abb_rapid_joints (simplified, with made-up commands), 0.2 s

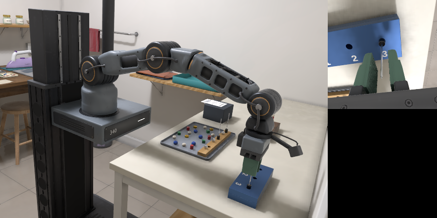R joints 4 66 42 0 72 -5, 689 -45 97, 0 0 -100, 1 -100 0, 20. Torso joints 495. Base. Camera 829 -760 477, -50 81 -32, 84 54 8
MoveAbsJ [4.1,65.9,42.1,0.0,72.3,-4.6], v10, fine, tool0;
g_MoveTo 20.1;
Set_torso [495.0];
Set_base [0.0,0.0,0.0];

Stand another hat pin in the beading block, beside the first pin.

MoveAbsJ [4.1,65.6,42.1,0.0,72.6,-4.6], v20, fine, tool0;
